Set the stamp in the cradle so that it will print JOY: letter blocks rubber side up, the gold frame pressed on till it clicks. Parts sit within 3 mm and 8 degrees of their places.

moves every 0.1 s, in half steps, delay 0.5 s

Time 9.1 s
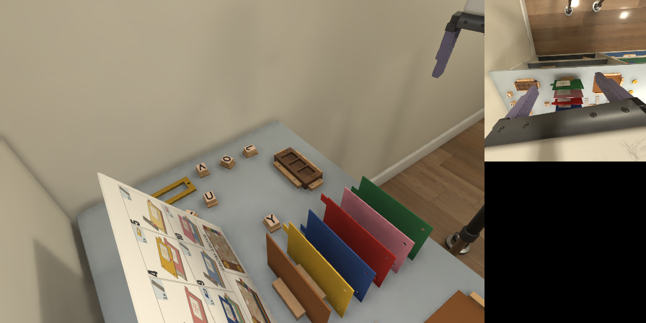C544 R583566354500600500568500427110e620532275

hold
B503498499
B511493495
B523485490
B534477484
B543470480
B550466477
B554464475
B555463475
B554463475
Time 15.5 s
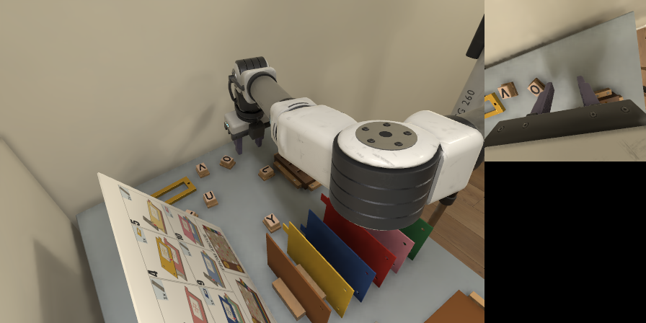C544 R490629397492598517589500545046e528556304

R492504491494502498500
hold
R498502499
hold
R500500500
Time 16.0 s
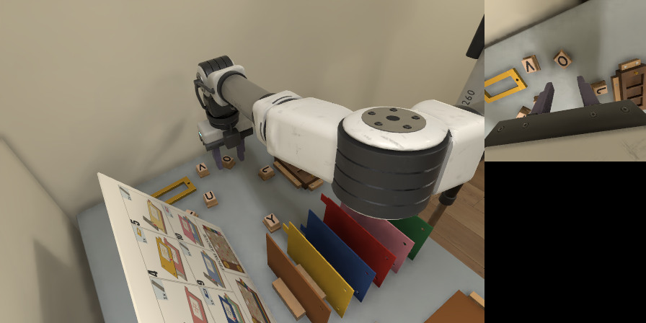C544 R479626381499600503590499543046e528552304

hold
hold
hold
R513500500500498500488
R530502499499494502500
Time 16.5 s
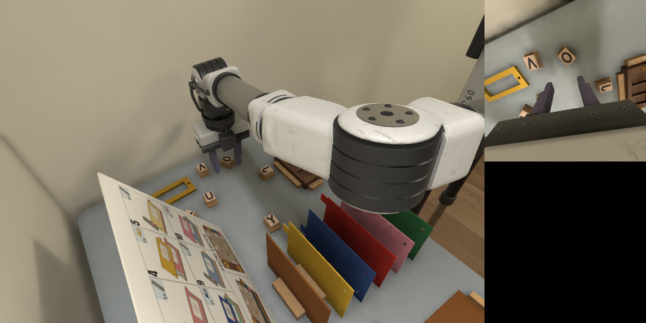C544 R478627380501600500590499543046e527552305

R551502499499492502500
R565502498500492500500
R574502498501492498500
R574502498501490498500
R561502497500490500500
R544502498500490500500
R526500501
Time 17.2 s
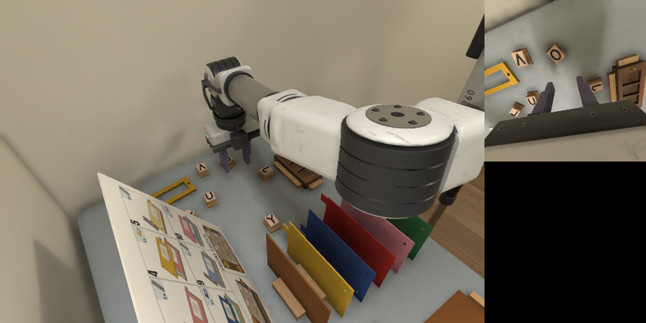C544 R485627380500600499589501546036e529551303

R513500500500496500500
R506500500500496500500
hold
R500500500
hold
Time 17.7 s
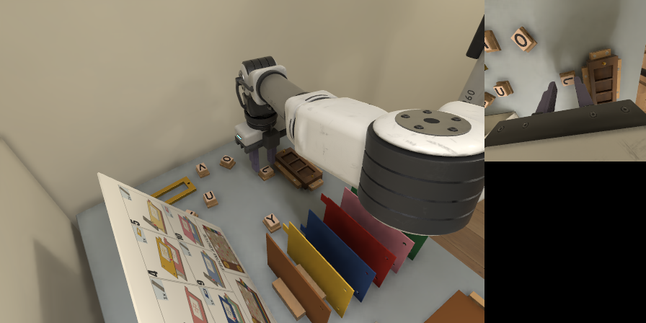C544 R500628379499600500585500553034e532548297

hold
hold
R498506499498502499500
R497514500
R499522502500502500500
R500526500
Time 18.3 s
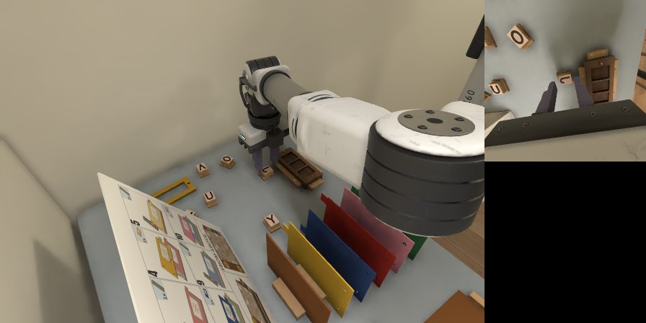C544 R501628379499600500584500555034e533548297

R500524500
R500518500
hold
hold
hold
hold
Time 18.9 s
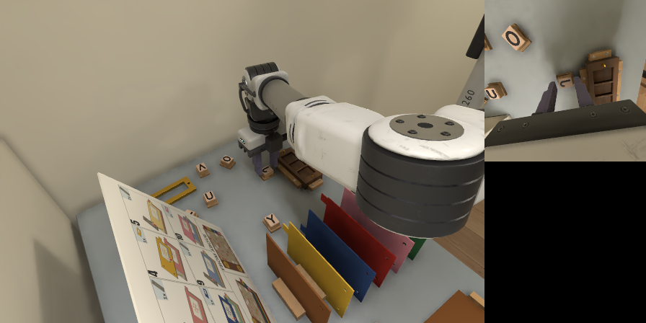C544 R501632379500600500584500554034e532550297

hold
R500500500500500500466
hold
hold
hold
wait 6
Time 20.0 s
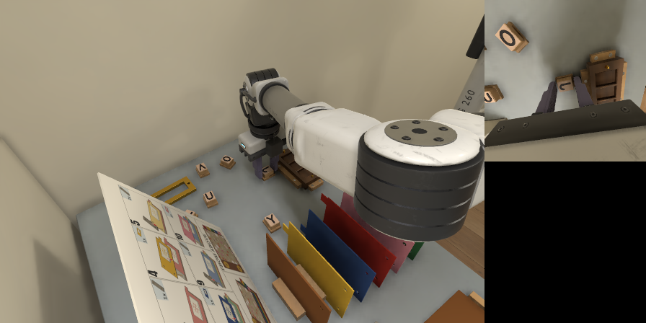C544 R501634379500600500584500554034e532551297

R500496500500506500500
R499488502500514500500
R500478506500530500500
R502472507500548500500
R505468510500566500500
R506470511500580500500
R508472515500590500500
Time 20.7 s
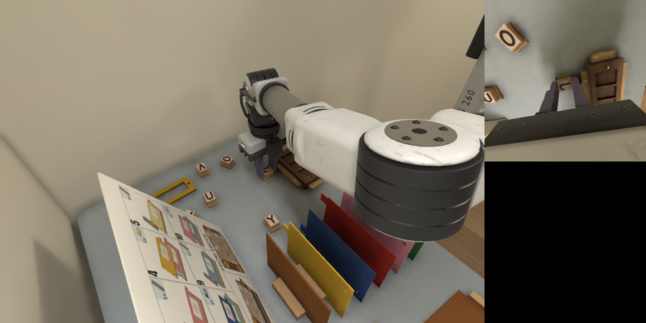C544 R501634379500600500585500553026e532551297

R511476515498598499500
R512482513498602499500
R512486513500604500500
R515490513500604500500
R515494513500604500500
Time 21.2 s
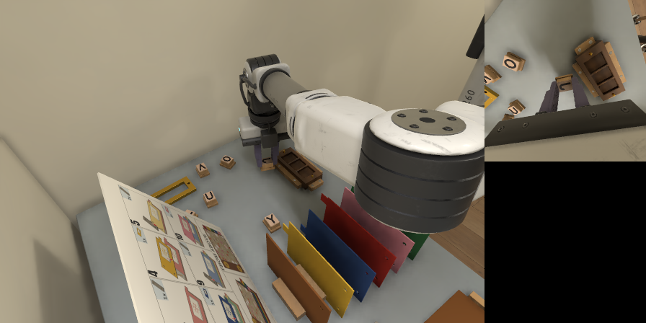C544 R502627381500600500600500509026e532548298

R518498513500604500500
R519500511500604500500
R519502509500604500500
R518504507500604500500
R519506506500602500500
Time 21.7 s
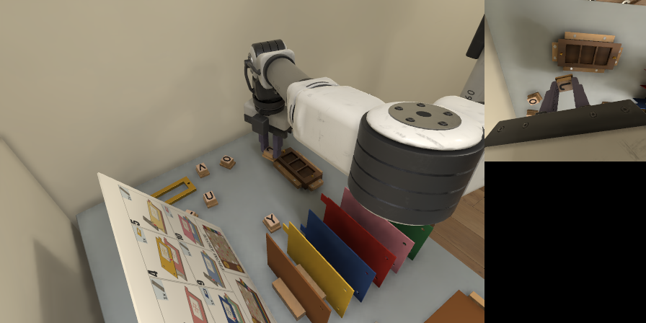C544 R505622385500600499570500429026e531548300

R520506507500598500500
R520508504500590500500
R519508503500578500500
R516508500500560500500
R513508500500542500500
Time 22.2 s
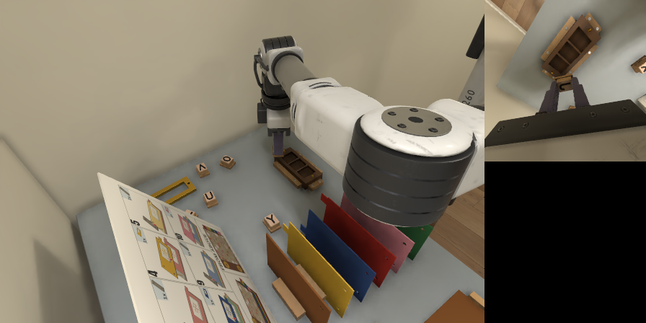C544 R509622387500600500486500401026e530550300

R510508501500526500500
R507506501500514500500
R506502500500506500500
hold
R500500500
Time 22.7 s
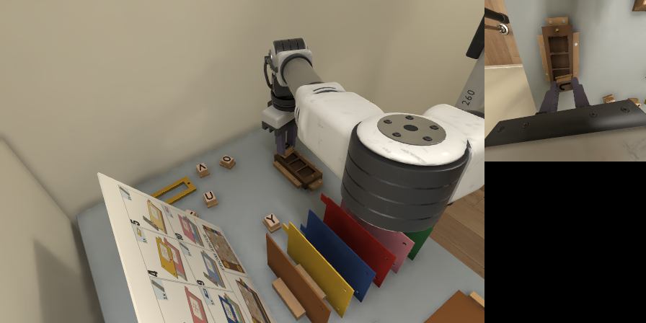C544 R514624388499600500424500435026e530552300

hold
hold
hold
R500508500
R500514500500502500500
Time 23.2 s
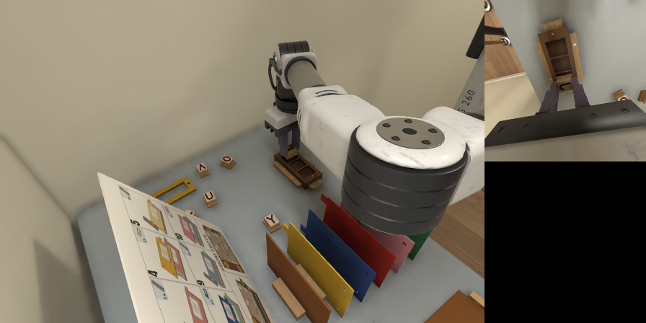C544 R516625389499600500416500446026e530553300

R500518500
R500516500
R500514500
R500512500
R500514500
hold
R500516500
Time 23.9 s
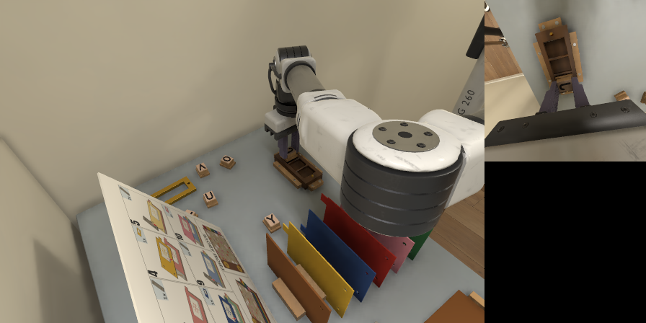C544 R516628389499600500415500447026e530554300

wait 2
R500506500
R500498500
R503496500
hold
R503502500
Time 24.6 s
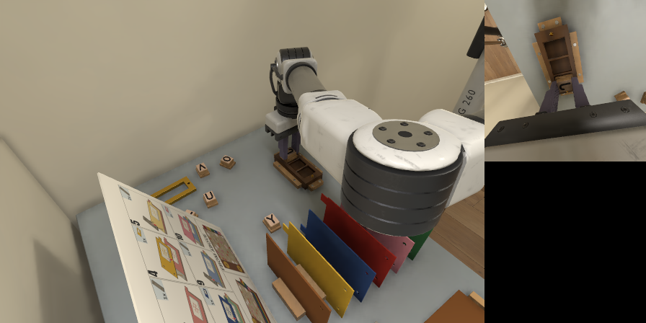C544 R516628389498600500416498446026e530554301

R500508500
R500512500
R500510500
R500506500
R499504502
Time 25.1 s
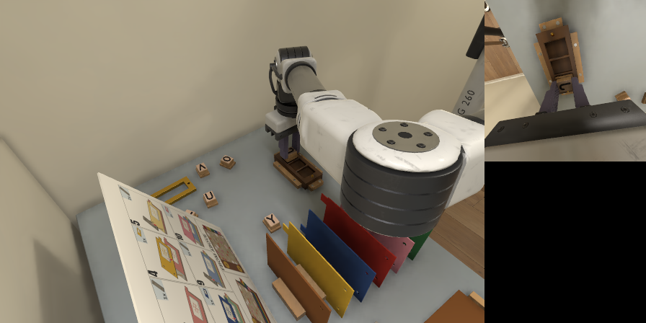C544 R516628389499600500415500447026e530554300

hold
hold
R500502500
hold
R500502500500500500520
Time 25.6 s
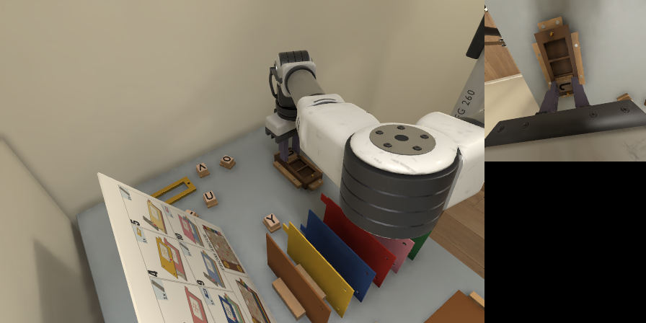C544 R516630389500600500415500447026e530555300

hold
hold
hold
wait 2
R500498500500498500500
R499486502500490500500
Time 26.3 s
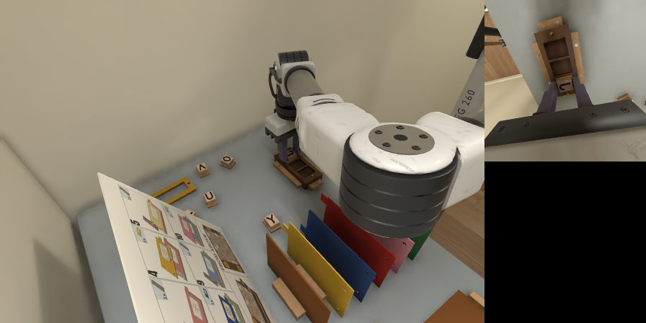C544 R516630389500600500415500447038e530555301

R497474503500478500500
R489466504500462500500
R480468504500446500500
R466472505500430500500e498490506
R458480506500418500500e494500513
R445490505500408500500e493500515
R435498505500400500500e493498515
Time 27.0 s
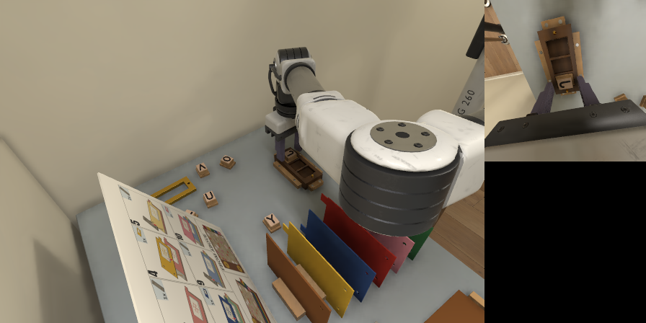C544 R516628389500600500419500441046e530554301

R428504504500396500500e490498521
R426510502500396500500
R425514501500402500500
R428516501500408500500
R432516502502420501500
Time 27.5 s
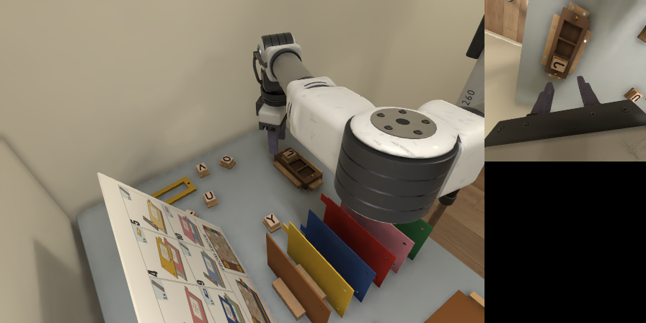C544 R507622390500600500470500405046e529552303

R438516502502432501500
R449514501500450500500
R460512500500466500500
R476508500499482502500
R487504500500492503500
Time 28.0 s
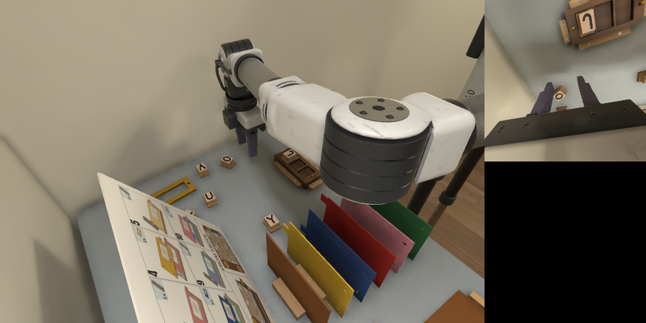C544 R489624391501600500554499416046e526552309

hold
hold
R500500500500500500500
hold
hold
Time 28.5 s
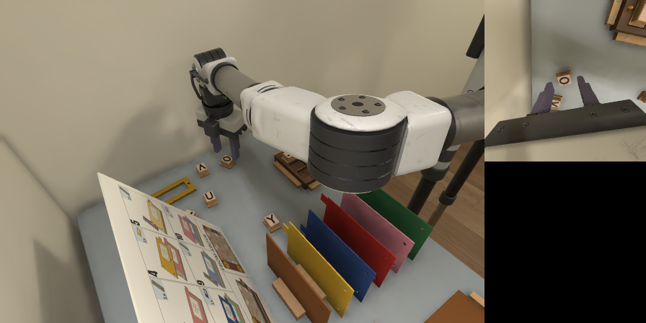C544 R477628391500600500583499444046e524555314

R502506501
R502514501500498500500
R502524501
R500526500
R500524500
R500518500
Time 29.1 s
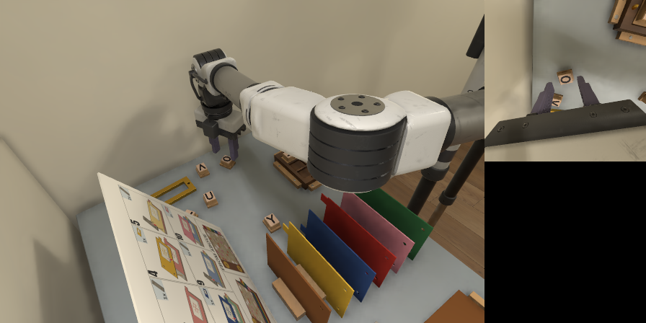C544 R476628391500600500584500446046e524555314

hold
R500504500
hold
hold
hold
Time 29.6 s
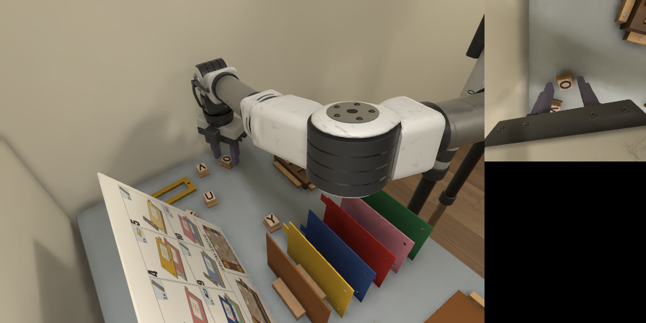C544 R477633391500600500584500446046e523557315

R500500500500500500460
R500500500500500500460
R500500500500500500460
hold
R500500500500500500466
hold
R504492498500496500500
R508482497500486500500
R528464492498472499500
